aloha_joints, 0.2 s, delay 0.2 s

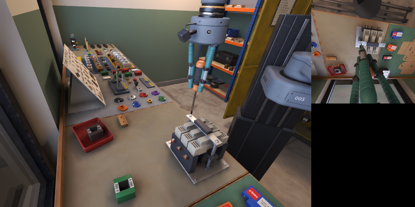R joints -2 86 20 102 -19 69 66, 248 -336 1128, 0 2 -100, -17 98 2, 28. Torso joints 882. Base. Camera 732 -283 1345, -78 -32 -54, -41 91 4
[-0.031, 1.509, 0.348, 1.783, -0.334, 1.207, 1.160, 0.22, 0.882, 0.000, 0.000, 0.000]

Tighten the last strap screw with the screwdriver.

[0.020, 1.447, 0.310, 1.842, -0.341, 1.172, 0.217, 0.15, 0.882, 0.000, 0.000, 0.000]
